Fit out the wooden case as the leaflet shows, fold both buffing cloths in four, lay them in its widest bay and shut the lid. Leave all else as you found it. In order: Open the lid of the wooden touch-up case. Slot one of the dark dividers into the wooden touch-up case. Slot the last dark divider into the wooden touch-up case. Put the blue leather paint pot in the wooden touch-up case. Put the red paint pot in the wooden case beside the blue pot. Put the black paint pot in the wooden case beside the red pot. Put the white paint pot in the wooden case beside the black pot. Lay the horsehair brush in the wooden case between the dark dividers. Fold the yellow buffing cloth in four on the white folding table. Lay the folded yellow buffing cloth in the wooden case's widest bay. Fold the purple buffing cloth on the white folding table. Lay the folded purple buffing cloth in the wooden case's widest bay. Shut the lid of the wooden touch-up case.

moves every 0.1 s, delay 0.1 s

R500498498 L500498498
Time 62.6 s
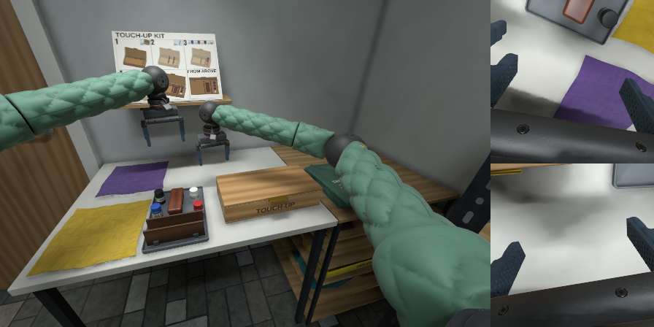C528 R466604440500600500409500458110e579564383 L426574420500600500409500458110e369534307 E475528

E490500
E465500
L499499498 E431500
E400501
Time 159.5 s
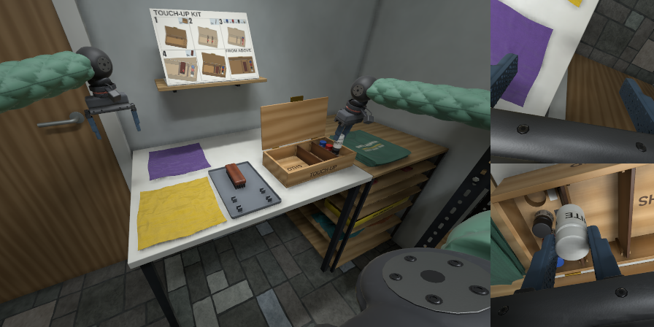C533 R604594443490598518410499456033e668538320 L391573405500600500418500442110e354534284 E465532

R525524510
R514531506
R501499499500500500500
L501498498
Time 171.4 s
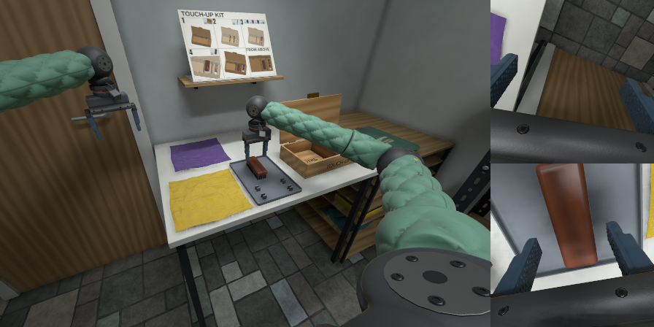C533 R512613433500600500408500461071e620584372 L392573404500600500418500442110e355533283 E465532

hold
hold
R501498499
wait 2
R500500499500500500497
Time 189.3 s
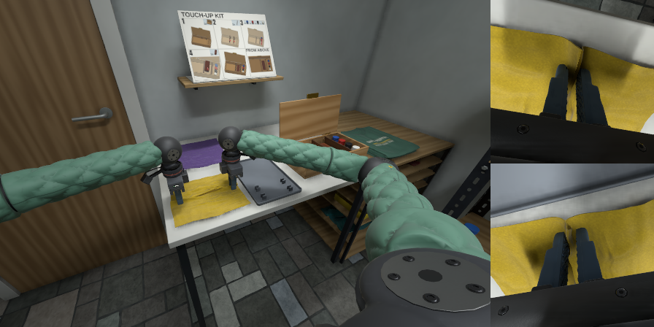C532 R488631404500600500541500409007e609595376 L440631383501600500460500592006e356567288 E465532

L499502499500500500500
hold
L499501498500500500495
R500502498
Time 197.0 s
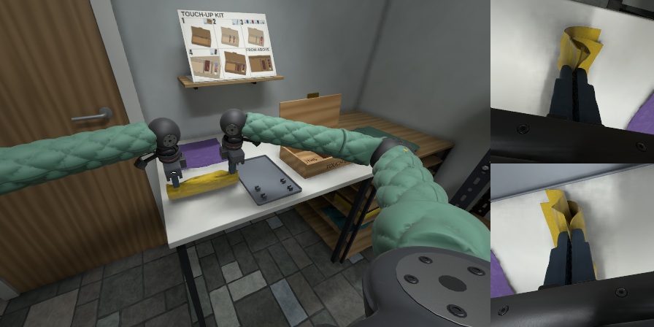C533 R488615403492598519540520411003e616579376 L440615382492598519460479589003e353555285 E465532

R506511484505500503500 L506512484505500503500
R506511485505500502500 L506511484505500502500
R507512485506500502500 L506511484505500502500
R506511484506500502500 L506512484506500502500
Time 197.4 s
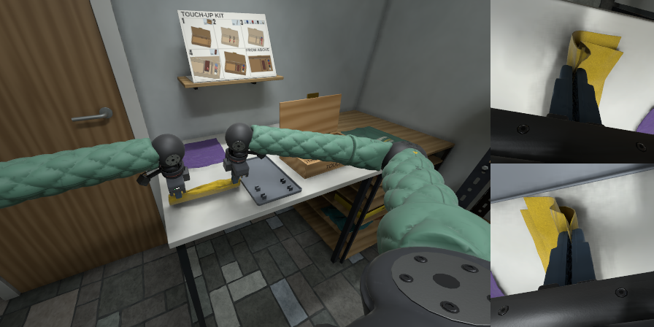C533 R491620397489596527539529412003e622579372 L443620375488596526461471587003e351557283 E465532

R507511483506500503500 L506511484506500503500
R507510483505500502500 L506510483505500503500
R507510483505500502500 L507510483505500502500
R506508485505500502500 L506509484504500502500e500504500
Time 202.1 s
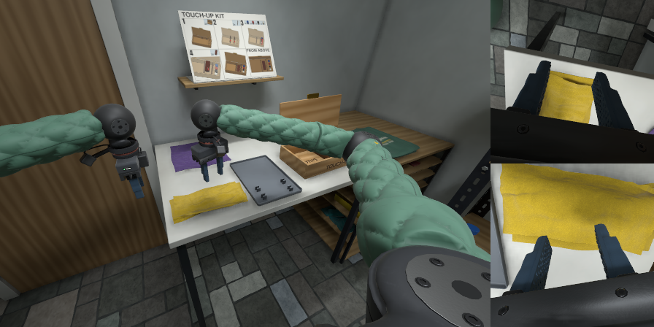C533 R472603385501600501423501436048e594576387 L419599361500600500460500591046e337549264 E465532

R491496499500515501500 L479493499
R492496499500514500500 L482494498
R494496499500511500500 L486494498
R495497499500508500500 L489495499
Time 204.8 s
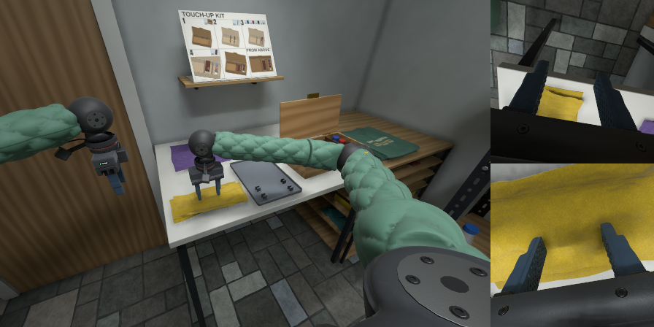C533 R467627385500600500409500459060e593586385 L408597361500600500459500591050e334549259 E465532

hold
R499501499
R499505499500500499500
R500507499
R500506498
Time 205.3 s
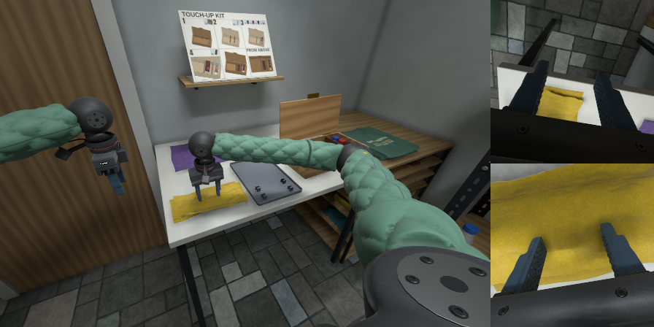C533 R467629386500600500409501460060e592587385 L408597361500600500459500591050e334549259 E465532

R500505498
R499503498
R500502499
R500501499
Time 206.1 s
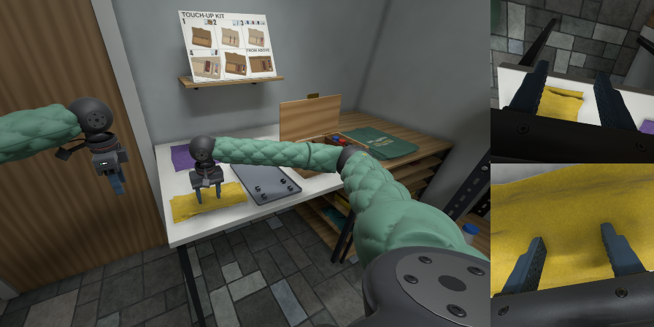C532 R467631386500600500409500459057e592588385 L408597361500600500459500591050e334549260 E465532

hold
hold
R500502499500500500494
hold
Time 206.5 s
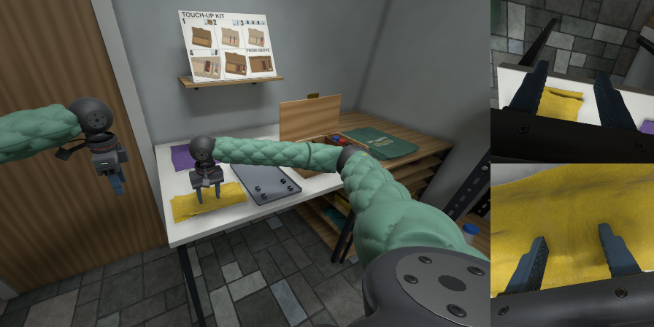C532 R467631386500600500409500459050e592588385 L408597361500600500459500591050e334549260 E465532

hold
R500501498
R500501498500500500494
hold
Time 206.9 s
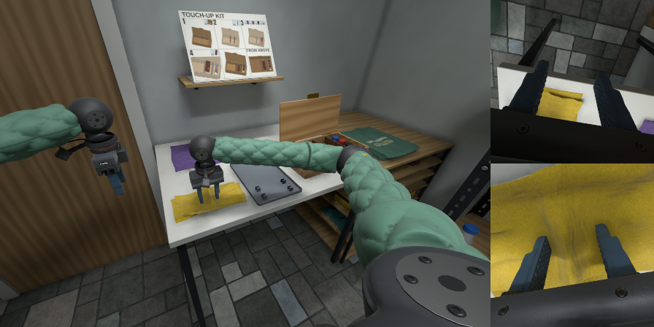C532 R467631386500600500409500460044e592588385 L408597361500600500459500591050e334549260 E465532

R500502499
hold
R500501499500500500494
hold
R500502498
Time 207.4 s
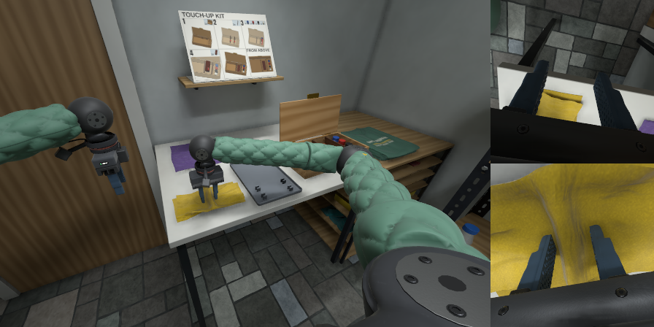C532 R467631386500600500409500460038e592588385 L408597361500600500459500591050e334549260 E465532

hold
R500502499500500500494
hold
R500501498
hold
R500502499500500500495
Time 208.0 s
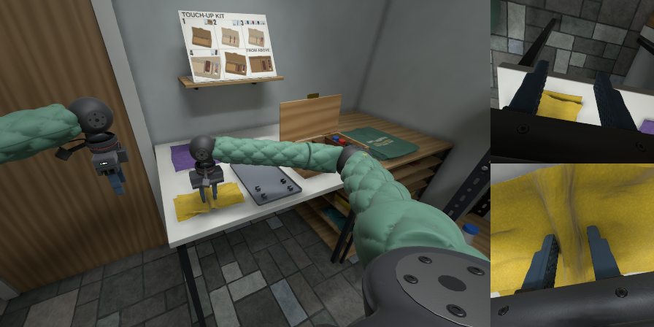C532 R467631386500600500409500460032e592588385 L408597361500600500459500591050e334549260 E465532

hold
hold
hold
R500501498500500499494
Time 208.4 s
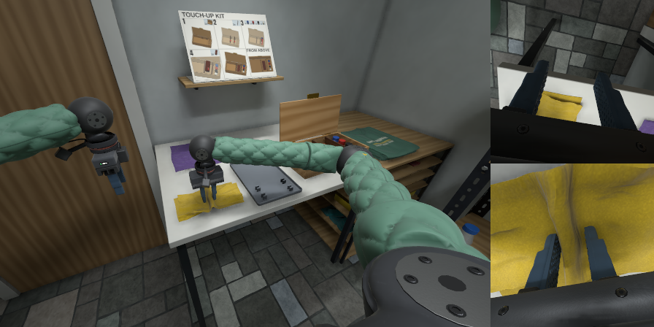C532 R467631386500600500408500460028e592588385 L408597361500600500459500591050e334549260 E465532

hold
R500502498500500500500
hold
R500502498500500500494
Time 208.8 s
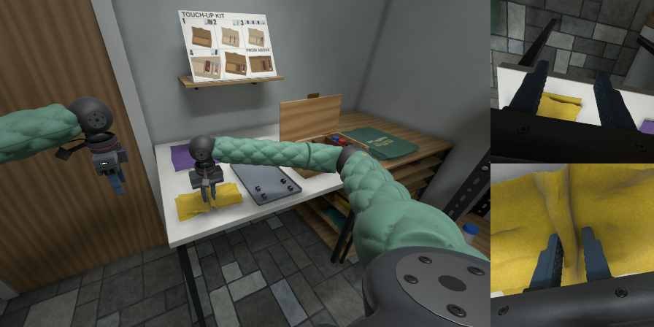C532 R467631386500600500408500460022e592588385 L408597361500600500460500591050e334549259 E465532

hold
hold
hold
R500501499500500500494
hold
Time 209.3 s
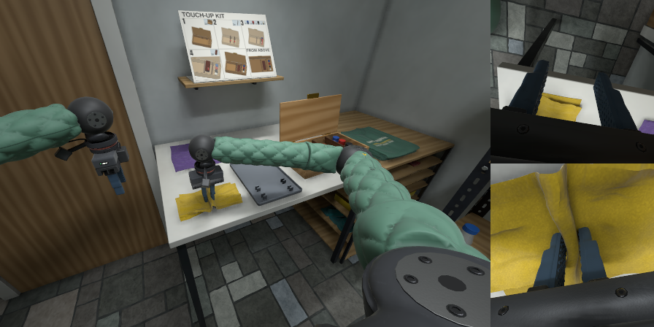C532 R467631386500600500408500460011e592588385 L408597361500600500459500591050e334549260 E465532

R501502499
hold
R500502498500500500497
hold
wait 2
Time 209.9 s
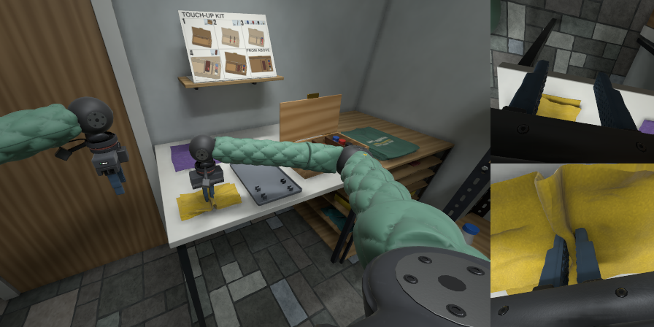C532 R467631386500600500408500460010e592588385 L408597361500600500460500591050e334549260 E465532

R500501499500500499495
R500502499500500499495
R500502498500500500500
hold
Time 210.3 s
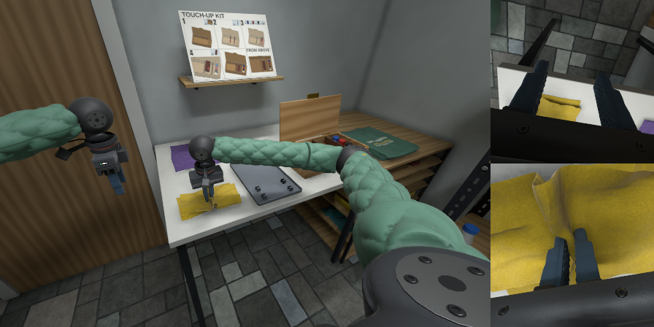C532 R467631386500600500408500460009e592588385 L408597361500600500460500591050e334549260 E465532

hold
hold
R500495498
R500488498
R500479499
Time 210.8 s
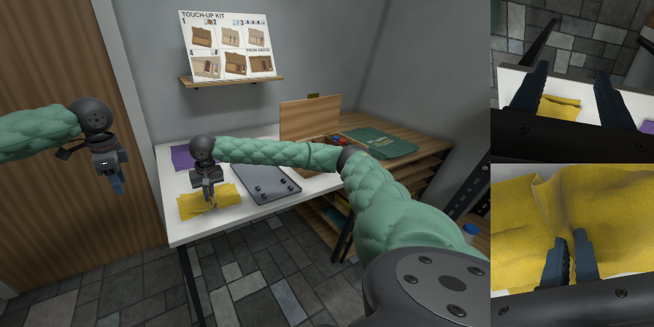C533 R467629385500600500408500460008e592588385 L408597361500600500460500591050e334549259 E465532

R500472499
R500470498
R500470498
R501471499
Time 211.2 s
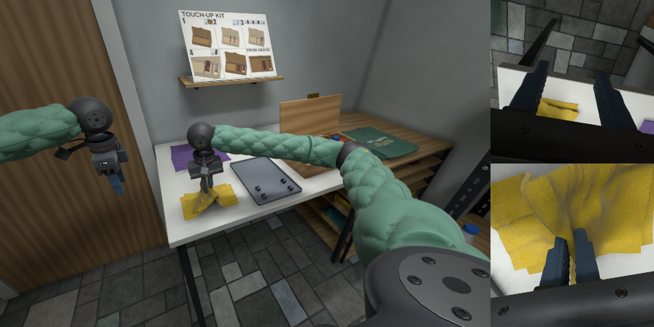C533 R467618385500600500408500460008e591584386 L408597361500600500459500591050e334549259 E465532

R501471500
R503472501
R505472501e500490502
R508472502e502489501
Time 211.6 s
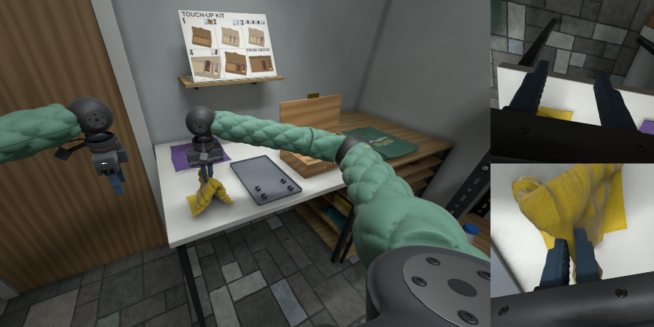C533 R468607386500600500408500460008e591581387 L408597361500600500459500591050e334549259 E465532

R510474503e502488501
R510477503e504483501
R509480503e506481500 Le502500503
R507483502e503485500
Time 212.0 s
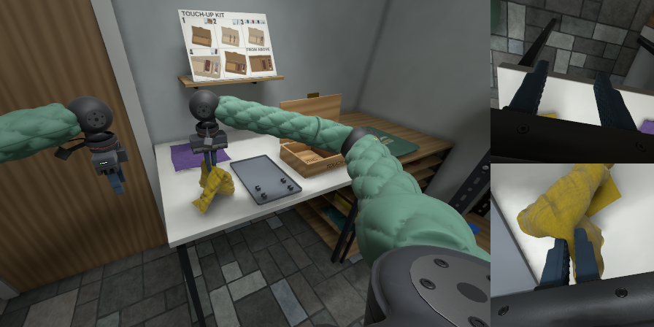C533 R473596388500600500408500460008e595571387 L408596361500600500460500591050e334548259 E465532

R505488501
hold
hold
hold
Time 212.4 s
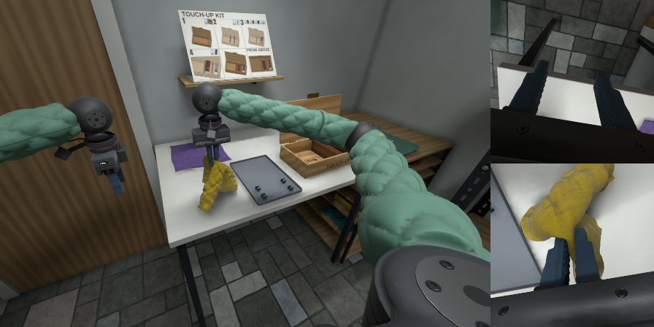C533 R474593389500600500408500460008e596569387 L408596361500600500459500591050e334548259 E465532

hold
R500498498
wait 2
R500495498 L502499499502500497507
R500492498 L504499500504500493517
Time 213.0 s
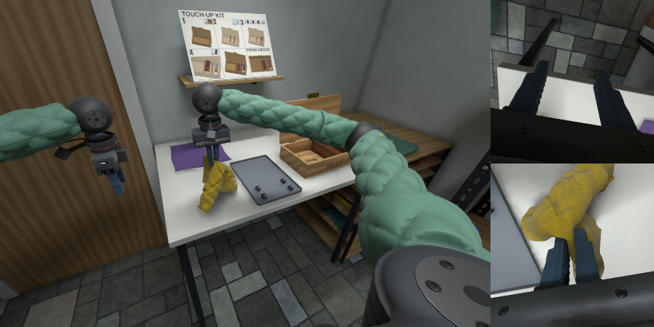C533 R474593389500600500408500460008e596569387 L408596361500600500460500591050e334548259 E465532

R499489498 L505500501505500489500
R499487499 L507501501506500487511
R500486499e495494502 L508500502506500486500
R500486499500499500500e496492502 L508500502506500485510
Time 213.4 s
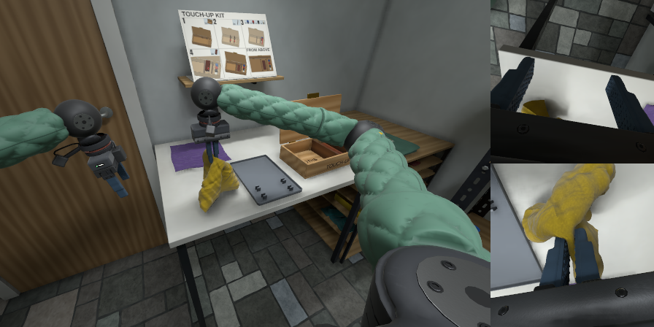C533 R474589388500600500408500460008e595567387 L412597362519598509459500591078e330557253 E465532

R500486499e496492502 L508499502507501485500
R500486499 L507500501507500485511
R500486499e495493502 L507499501506500486500
R500486498e495492502 L508499501506500486508
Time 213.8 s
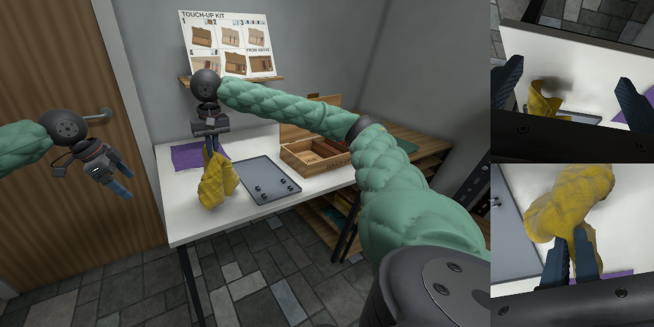C532 R474583389500600500409500459008e595563388 L415597364540590517460500592099e328567248 E465532

R500487498e495494502 L507499502506500487500
R500489499e495496502 L505499501505500488503e499522492
R499491499e495496502 L504498500504500491500
R500494499e496493502 L503498499503500494500
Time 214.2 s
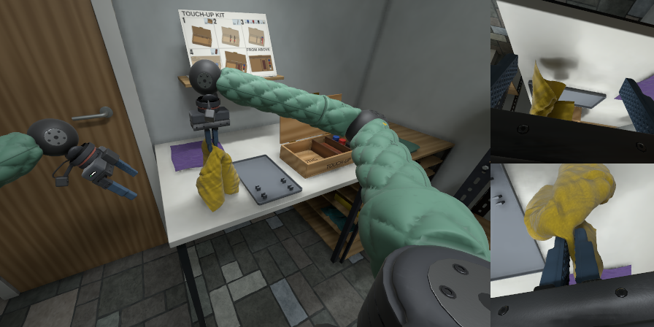C532 R474579389500600500409500459008e595559388 L417597365554581524460500592110e326575243 E465532

R500497498e497497501
R500496499
L500499499
hold
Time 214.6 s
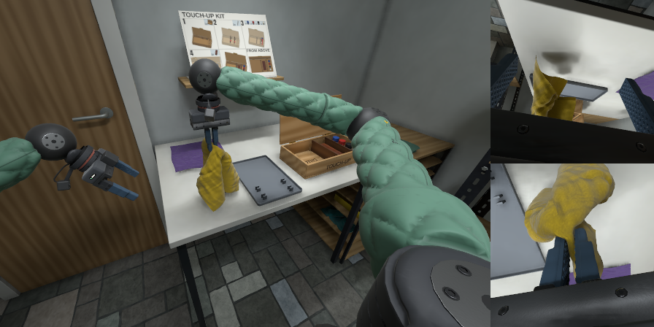C532 R474579389500600500409500459008e595558388 L418598365556579525460500592110e326576243 E465532

hold
hold
hold
hold
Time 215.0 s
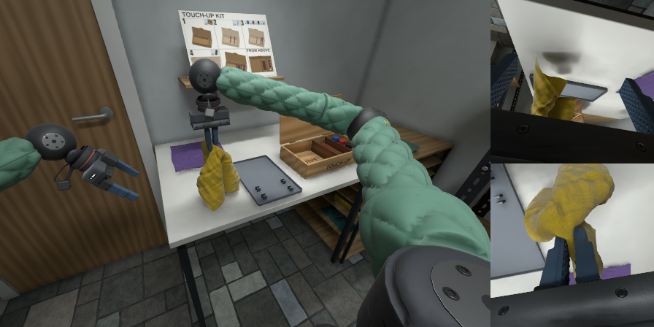C532 R474579389500600500409500459008e595558388 L418598365556579525460500592110e326576243 E465532

hold
hold
hold
hold
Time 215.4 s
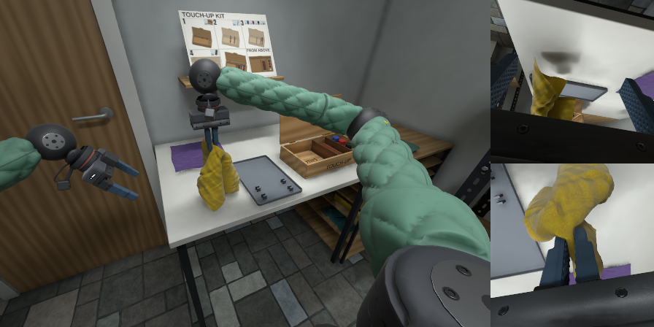C532 R474579389500600500409500459008e595558388 L418598365556579525460500592110e326576243 E465532

hold
hold
hold
hold
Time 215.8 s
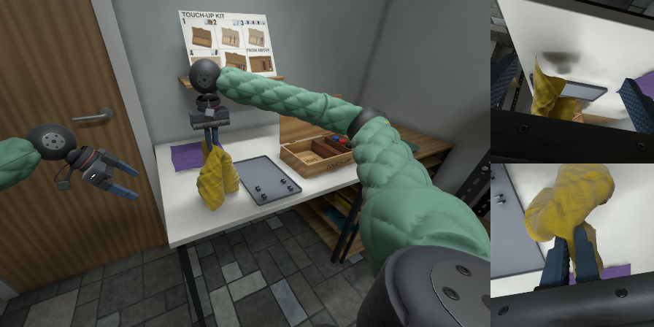C532 R474579389500600500409500459008e595558388 L418598365556579525460500592110e326576243 E465532

hold
hold
hold
hold
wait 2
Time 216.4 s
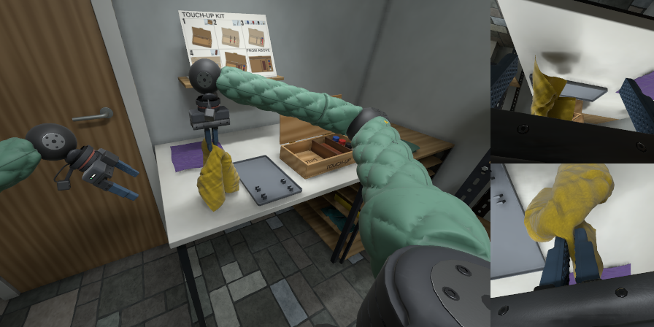C532 R474579389500600500409500459008e595558388 L418598365556579525460500592110e326576243 E465532

hold
R500499492
R499500486
R499501480
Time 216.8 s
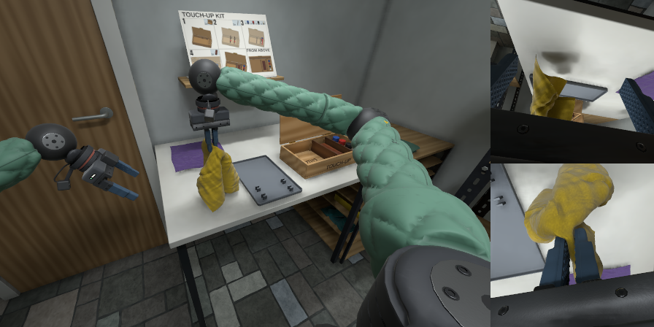C533 R474579386500600500409500459008e595558388 L418598365556579525460500592110e326576243 E465532

R499502477500499500500
R497505479
R495508484
R492512496
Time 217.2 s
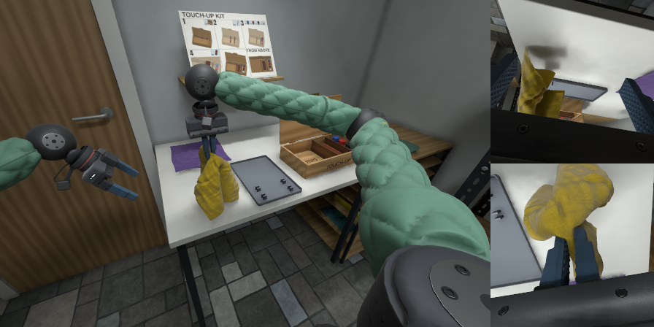C532 R473582378500600500409500458008e594559388 L418598365556579525460500592110e326576243 E465532

R491514508
R491515514
R491514515
R491514515
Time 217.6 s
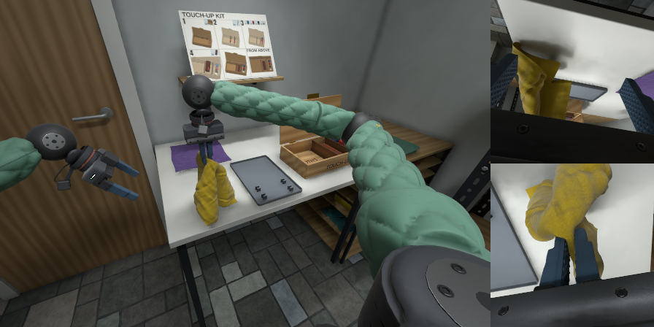C533 R469589383500600499409500458008e592563389 L418598365556579525460500592110e326576243 E465532

R490514515
R491514515e490505503
R491514516
R492513516
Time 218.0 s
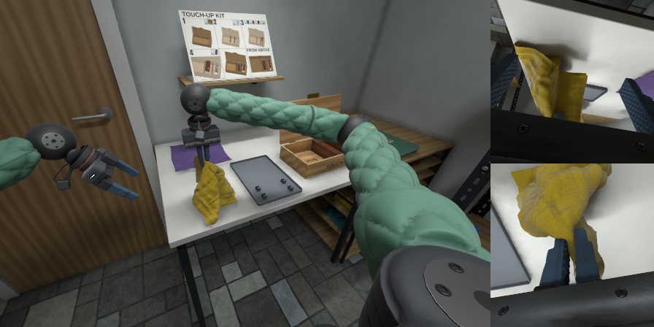C532 R466594390500600500409500458008e589564389 L418597365556579525460500592110e326576243 E465532

R491513516
R491512516
R491512517
R492512517
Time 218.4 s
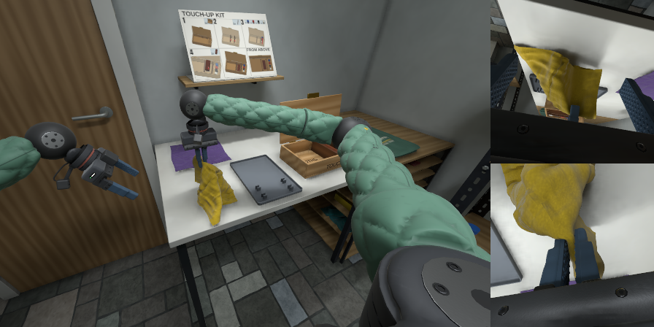C533 R461601399500600500409500458008e586567390 L418597365556579525460500592110e326576243 E465532

R492512516
R492512516
R491513517
R491513517
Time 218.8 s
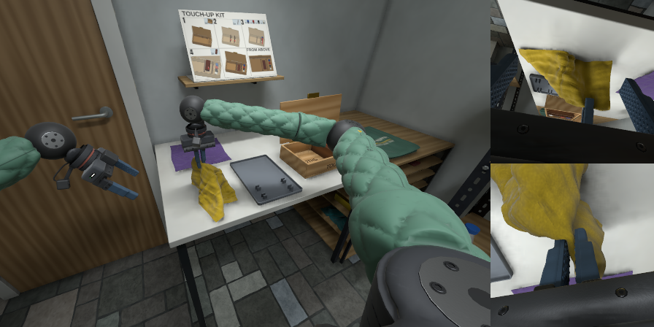C533 R459607405500600499409500458008e583569391 L418597365556579525460500592110e326576243 E465532

R492513518
R492512517e485503503
R491512516e484504503
R491512516
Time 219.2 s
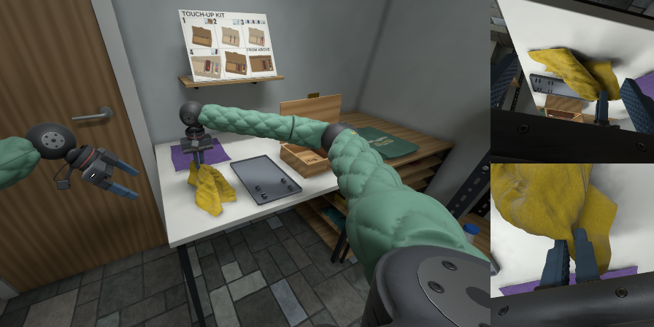C533 R454614414500600499409500458008e578571392 L418597365556579525460500592110e326576242 E465532

R492513517
R493510516
R493508512
R495506509
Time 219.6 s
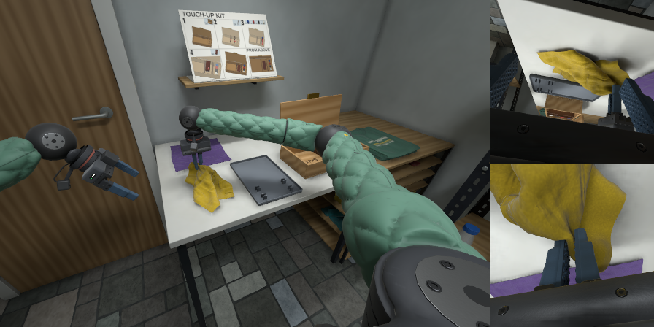C533 R451620421500600499409500458008e574574392 L418598365556579525460500592110e327576242 E465532

R497504506
R499501502
hold
hold
